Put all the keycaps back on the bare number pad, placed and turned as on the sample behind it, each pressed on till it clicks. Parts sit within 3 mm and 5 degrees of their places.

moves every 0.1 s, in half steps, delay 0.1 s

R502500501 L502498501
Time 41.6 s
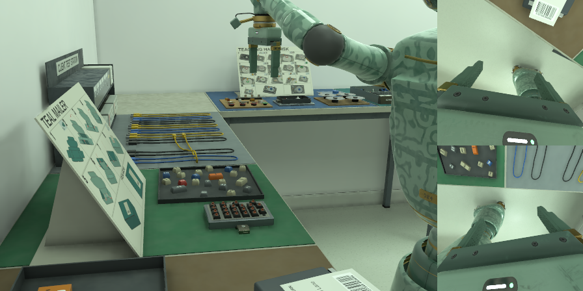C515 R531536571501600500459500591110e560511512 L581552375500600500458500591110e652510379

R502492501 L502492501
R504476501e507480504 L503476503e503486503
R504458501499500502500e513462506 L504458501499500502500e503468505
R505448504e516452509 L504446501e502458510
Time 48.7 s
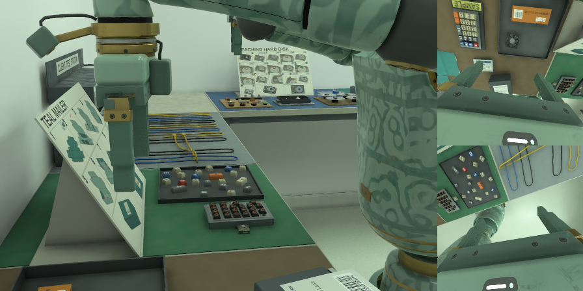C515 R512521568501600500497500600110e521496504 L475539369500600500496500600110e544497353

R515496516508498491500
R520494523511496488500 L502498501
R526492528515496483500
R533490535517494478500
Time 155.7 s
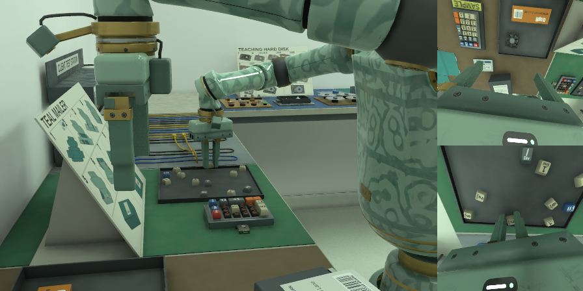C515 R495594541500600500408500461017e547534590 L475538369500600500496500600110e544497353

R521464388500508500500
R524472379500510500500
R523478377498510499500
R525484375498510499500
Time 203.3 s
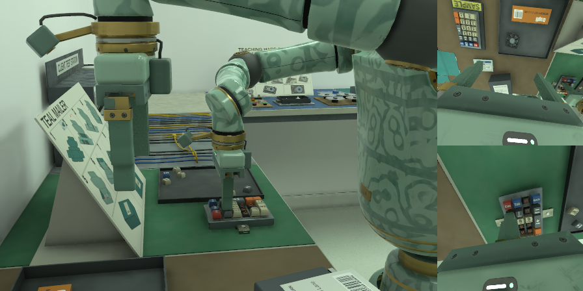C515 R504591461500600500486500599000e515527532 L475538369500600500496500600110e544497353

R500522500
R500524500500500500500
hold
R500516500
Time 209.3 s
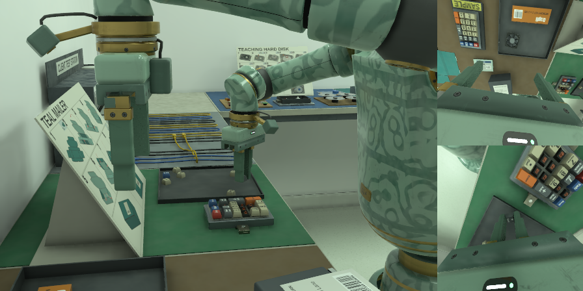C515 R513587494500600500434500425017e529541566 L475538369500600500496500600110e544497353

R464486407499568502500
R468500421499568502500
R475510438499562502500
R480514456499552502500
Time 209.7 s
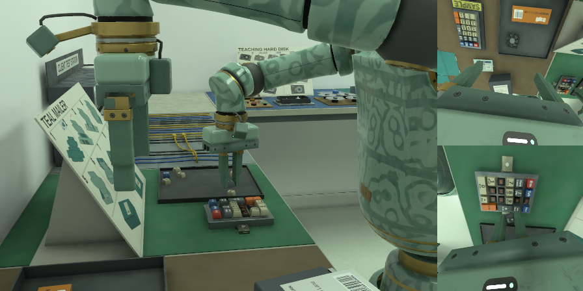C515 R505585475501600501407501464017e519535547 L475538369500600500496500600110e544497353

R488516474499536502500
R495514488497520500500
R500510494
R501506498
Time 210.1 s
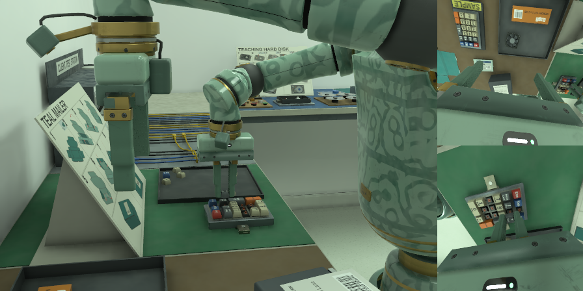C515 R503588470501600500401500487017e518535541 L475538369500600500496500600110e544497353

hold
R502502501
hold
R500500500
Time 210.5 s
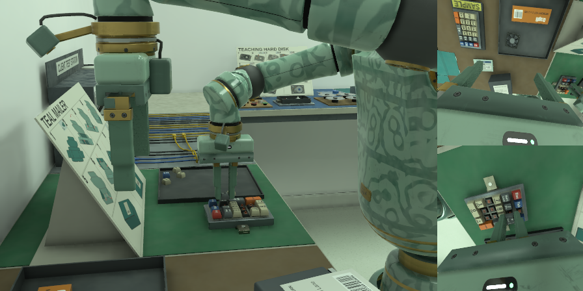C515 R503589470501600500401501486017e518536541 L475538369500600500496500600110e544497353

hold
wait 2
R502506501
R502512501
R502514501
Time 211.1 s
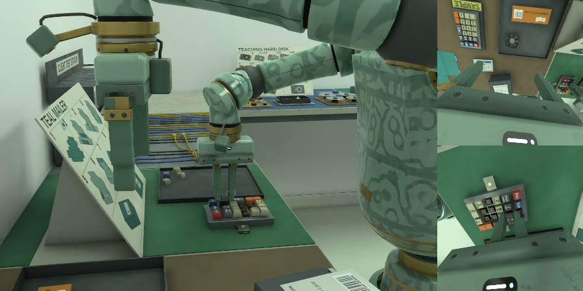C515 R503590470501600500401501486017e518536540 L475538369500600500496500600110e544497353

R500510500
R501506498
hold
R502500501
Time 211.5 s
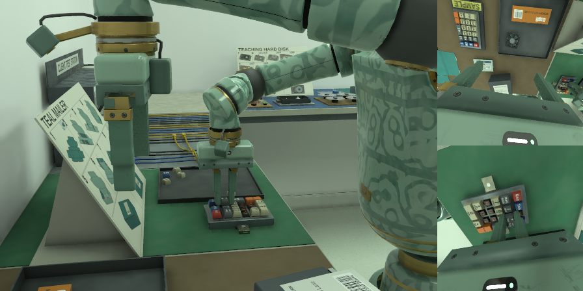C515 R503592470501600500401501486017e519538540 L475538369500600500496500600110e544497353

hold
hold
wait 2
R500500500500498500510
R500500500500498500503
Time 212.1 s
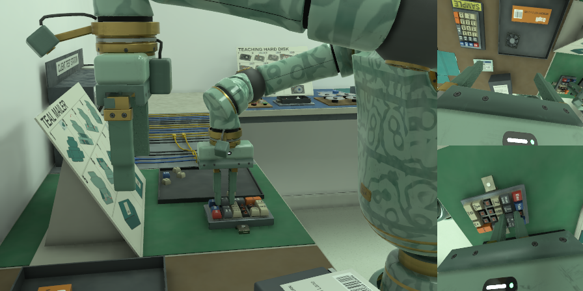C515 R503592470501600500401501486017e519538540 L475538369500600500496500600110e544497353

R502496501
R502492501
R502492501
hold
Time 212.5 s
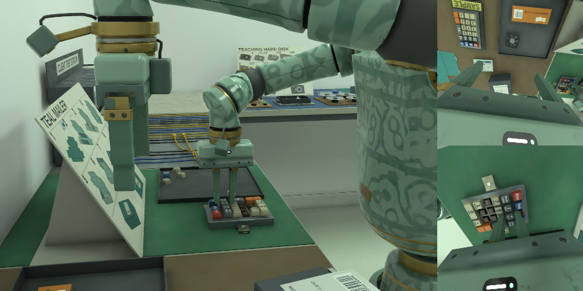C515 R503591470501600500401500485020e519538541 L475538369500600500496500600110e544497353

hold
hold
R502498501500500500479
hold
hold
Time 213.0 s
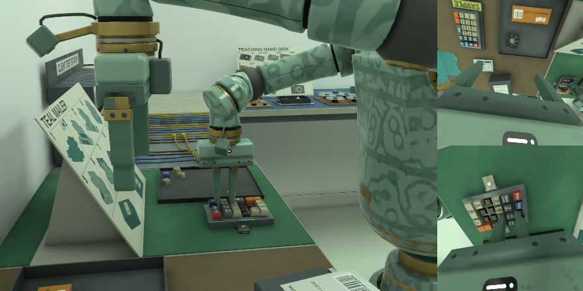C515 R503591470501600500401501485006e519537541 L475538369500600500496500600110e544497353

hold
R501502498
R501510498
R500512500500504500500e504516498
R502510501499510502500
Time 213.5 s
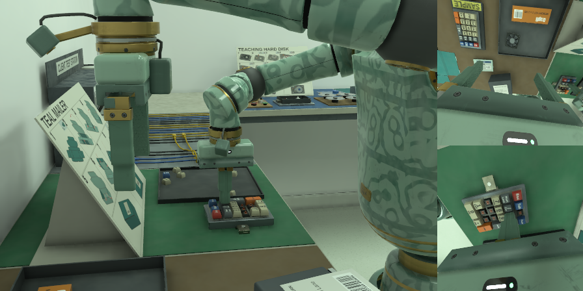C515 R503591470501600500401501485000e519538541 L475538369500600500496500600110e544497353

R502514501502510501500
R502520501
R500524500500502500500
hold
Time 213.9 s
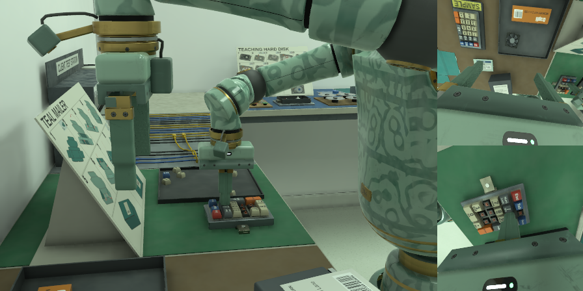C515 R503592470500600500400500490000e519539540 L475538369500600500496500600110e544497353

R500516500
R502506501
R502492501
R502478501
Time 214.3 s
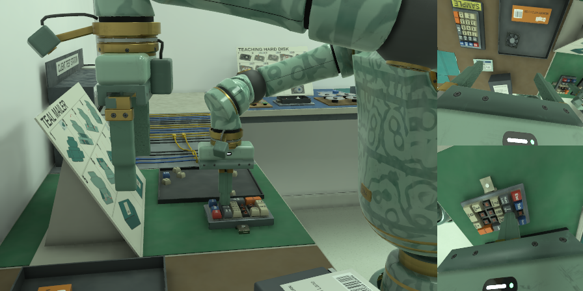C515 R503592470500600500400500491000e519539541 L475538369500600500496500600110e544497353

R500474500
hold
R500496500
hold
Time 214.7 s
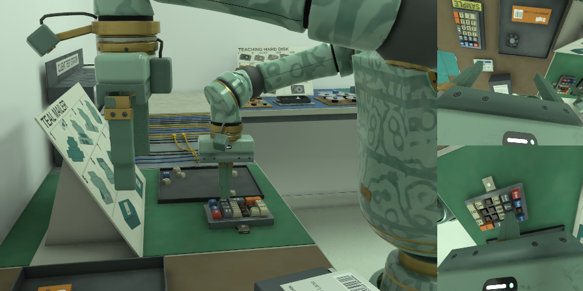C515 R503589470500600500400500491000e518536541 L475538369500600500496500600110e544497353

hold
R504490517500500500525
R505480537
R507478568500504500500
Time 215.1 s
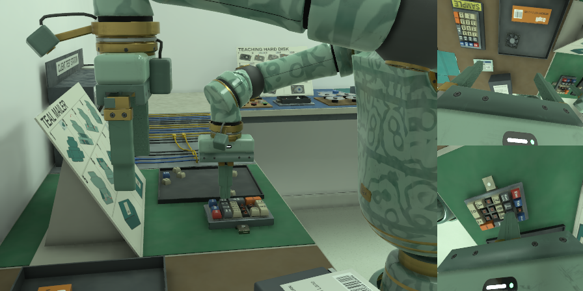C515 R503588471500600500400500491012e518536542 L475538369500600500496500600110e544497353

R510482597500508500500
R513488618501514498500e537492610
R515494628501518498500
R514502632500520500500
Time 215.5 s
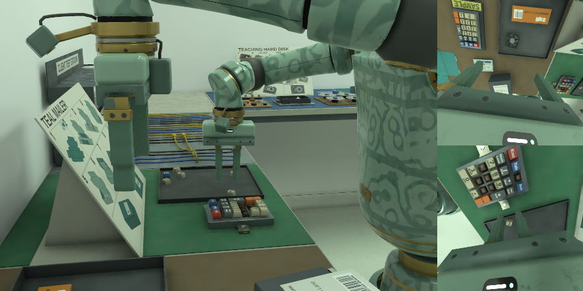C515 R505584490500600500400500497025e523533560 L475538369500600500496500600110e544497353

R515508634500520500500
R515512622500520497500
R513516610501520498500
R509520590501520498500
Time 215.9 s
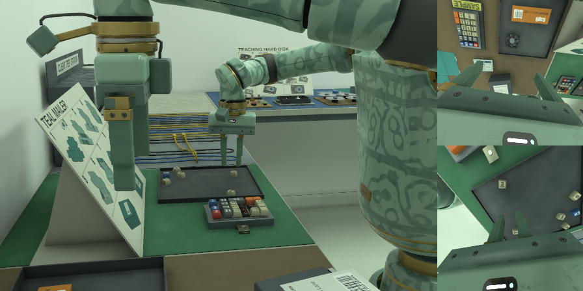C515 R508585517500600499401500511025e538531583 L475538369500600500496500600110e544497353

R509524572501518498500
R506522548500512500500
R503516530500508500500
R501512514
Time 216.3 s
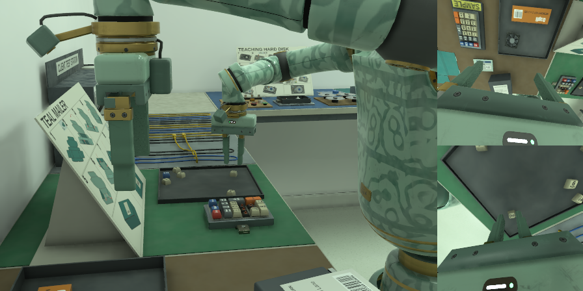C515 R510590533500600499403500523025e549531593 L475538369500600500496500600110e544497353

R500508506
R502506501
hold
hold
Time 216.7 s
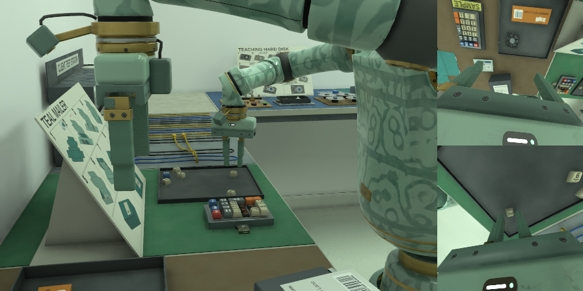C515 R510592535500600499403500525025e551531594 L475538369500600500496500600110e544497353

hold
R500500500
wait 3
R500508500
R500516500
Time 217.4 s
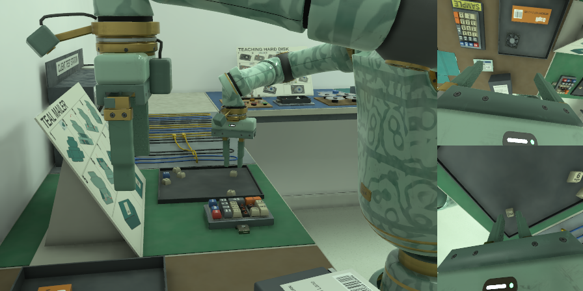C515 R510592534500600499403500525025e551532594 L475538369500600500496500600110e544497353

R502522501500498500500
R502524501
R501518498
R501512498
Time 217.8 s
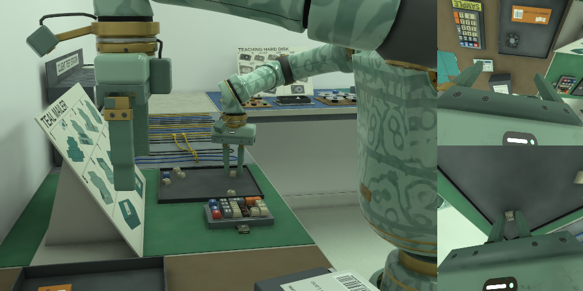C515 R510597535500600500403500524025e551534593 L475538369500600500496500600110e544497353

hold
hold
hold
R500500500500500500488
hold
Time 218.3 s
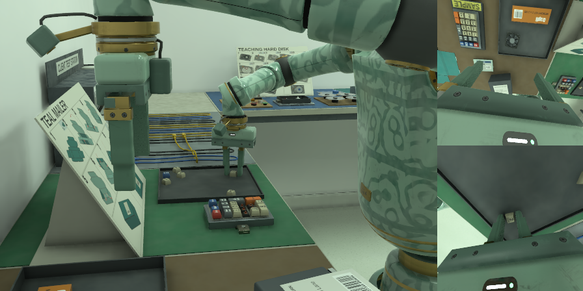C515 R510598534500600500403500524025e551534593 L475538369500600500496500600110e544497353

hold
hold
R501488496
R503472487502500501495
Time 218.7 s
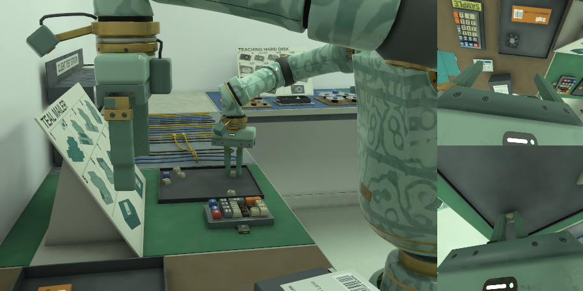C515 R510598534500600500403500524017e551534593 L475538369500600500496500600110e544497353

R506458460500498500500
R509450426500494500500
R513452397500488500500
R516460376500482500500
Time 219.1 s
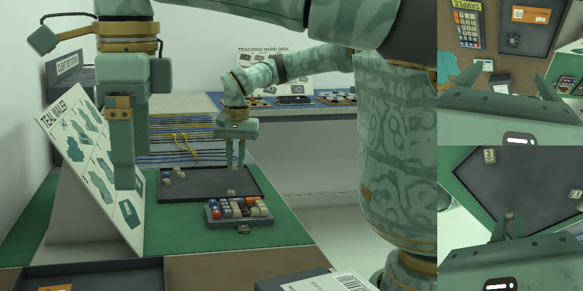C515 R511589523500600500402500521017e545533589 L475538369500600500496500600110e544497353

R517472366500480500500
R518482364500478500500e421506387
R519490367500476500500e435510384
R518496374498476499500e450510384
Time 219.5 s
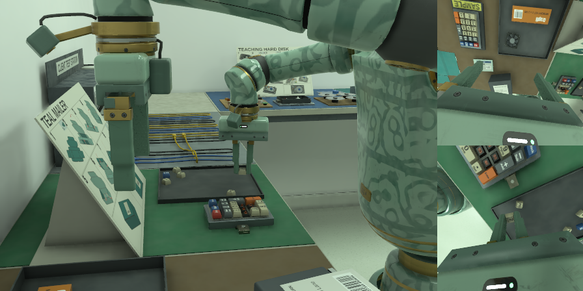C515 R514584499500600500400500508017e527532569 L475538369500600500496500600110e544497353

R514502387497478500500
R514510406499480502500
R510514429499484502500
R506514454497490500500
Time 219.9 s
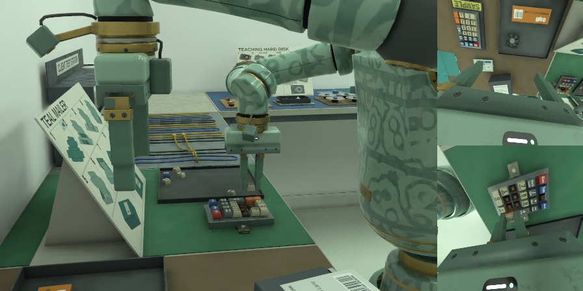C515 R517585473500600501400500490017e519534546 L475538369500600500496500600110e544497353

R504512474497494500500
R502510489
R501508496
R501504498
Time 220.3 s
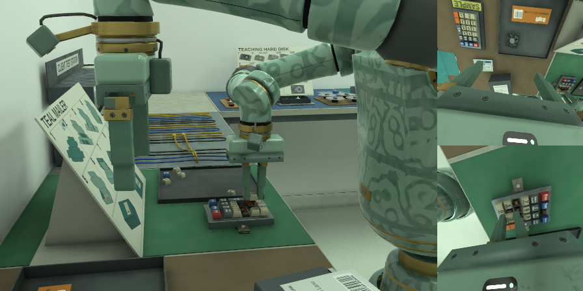C515 R518588468500600500401500486017e518536540 L475538369500600500496500600110e544497353

R500502500
hold
hold
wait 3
R503506500
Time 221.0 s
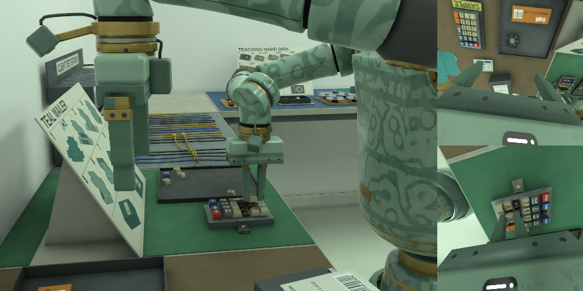C515 R517589467500600500401500486017e518537540 L475538369500600500496500600110e544497353

R503512500500498500500
R502514501
R502510501
R502506501
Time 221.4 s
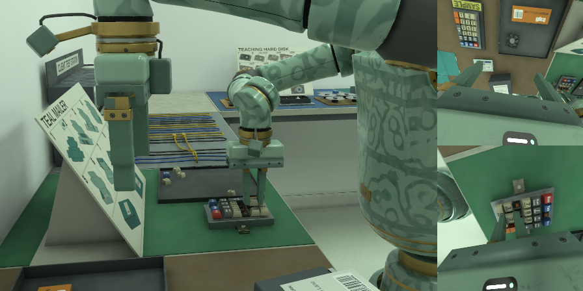C515 R518591468500600500401500486017e519538540 L475538369500600500496500600110e544497353

R501502498
hold
R500500500
hold
hold
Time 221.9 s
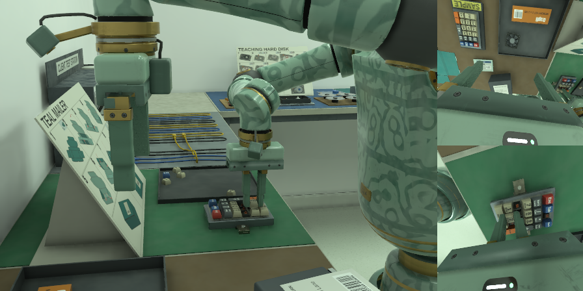C515 R518592467500600500401500486017e519539540 L475538369500600500496500600110e544497353

hold
R503498500500500500510
R503498500500500500503
R502496501
R502494501
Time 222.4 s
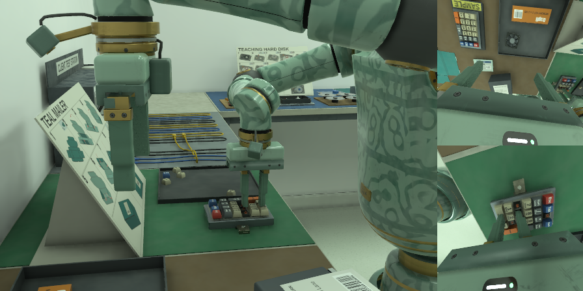C515 R518592467500600500401500486020e519539540 L475538369500600500496500600110e544497353

R500492500
hold
hold
R502500501
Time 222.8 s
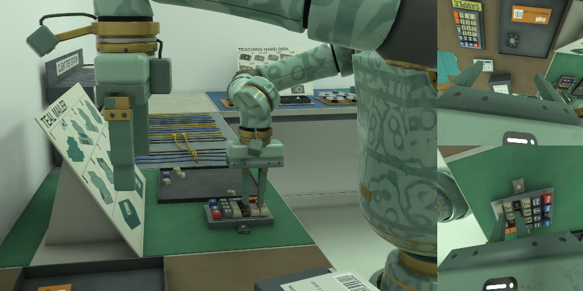C515 R518591467500600500401500486020e519538540 L475538369500600500496500600110e544497353

hold
hold
R502498501500500500479
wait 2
R501500498
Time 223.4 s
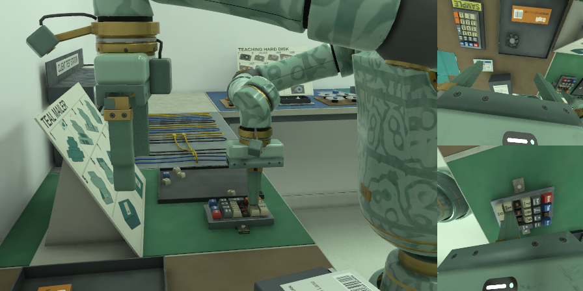C515 R518591468500600500401500486000e519538540 L475538369500600500496500600110e544497353

R501502498e503510497
R500512500
R502520501
R502520501
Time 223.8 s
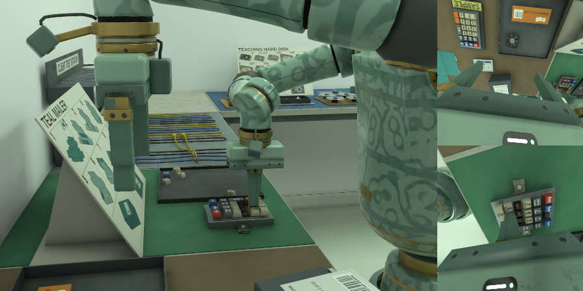C515 R518592467500600500401500486000e519540540 L475538369500600500496500600110e544497353

R502522501
hold
hold
R502512501
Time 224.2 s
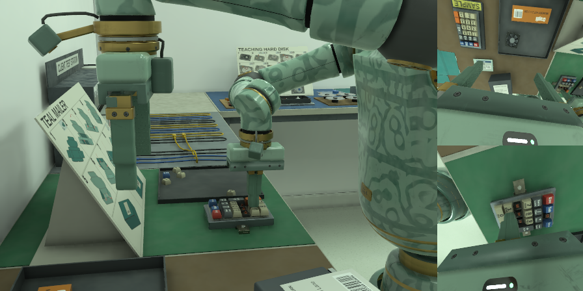C515 R518592467499600499401499486000e520540540 L475538369500600500496500600110e544497353

R502500501
R502486501
R502474501
R502478501
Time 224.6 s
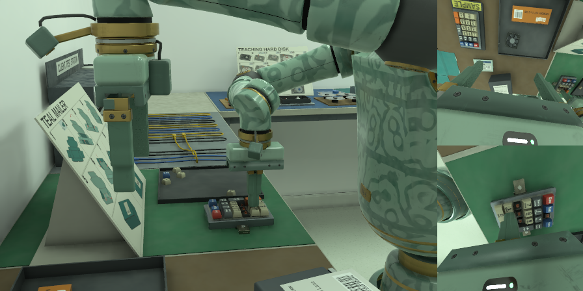C515 R518591467500600500401500486000e519539540 L475539369500600500496500600110e544497353

R500492500
hold
hold
R492488515500500500525
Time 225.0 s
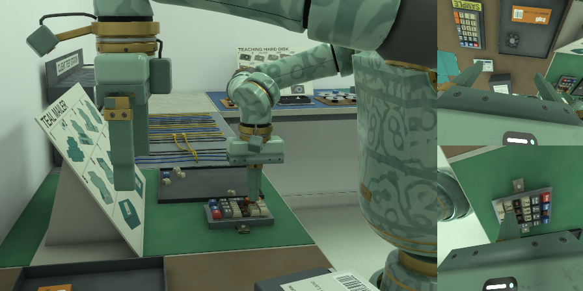C515 R518589468500600500401500486000e518537540 L475538369500600500496500600110e544497353

R481480531500502500500
R463480558500508500500
R448484580500512500500e514492571
R435488598500520500500e521494582
